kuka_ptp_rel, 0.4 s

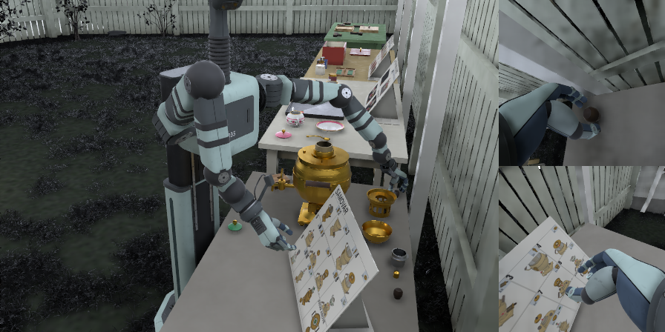R joints 135 16 -11 133 -30 37 38, 474 -188 932, 36 73 -58, 70 -62 -35, 20, tips 12 17 104, 13 62 105, 5 37 62, -8 33 56. L joints 81 61 39 60 26 15 -12, 432 636 710, 0 0 -100, -42 -91 0, 44, tips 12 -11 105, 20 -68 106, 6 -67 105, -8 -34 56. Torso joints 731. Base. Camera 1010 -989 1611, -58 69 -44, 76 65 0

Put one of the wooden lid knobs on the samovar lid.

R: GRIP(19.8)
L: PTP_REL {A1 -1.08, A2 -0.69, A3 0.08, A4 -1.07, A5 -0.51, A6 -0.47, A7 0.48}
L: GRIP(43.2)
L: SET_thumb({thumb_x -0.1, thumb_y -1.1, thumb_z 0.0})
L: SET_index({index_x 0.0, index_y 1.4, index_z 0.8})
